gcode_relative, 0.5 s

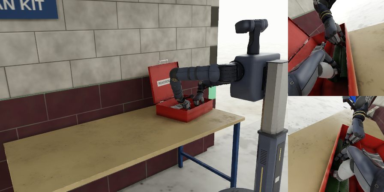R 557 -108 58, -30 -4 -95, -10 99 -1, 20, tips 15 23 124, 15 71 125, 6 44 75, -10 40 66, -22 39 59. L 562 31 51, -10 -24 -97, -54 83 -15, 0, tips 16 -39 126, 16 -52 126, 7 -45 63, -10 -42 56, -22 -42 51. Base. Camera -775 1375 697, 80 -54 -25, -56 -82 -4

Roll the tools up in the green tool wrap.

T1 G91 G1 X-0.6 Y0.8 Z-10.3 A0.0 B0.0 C0.0 S20.3
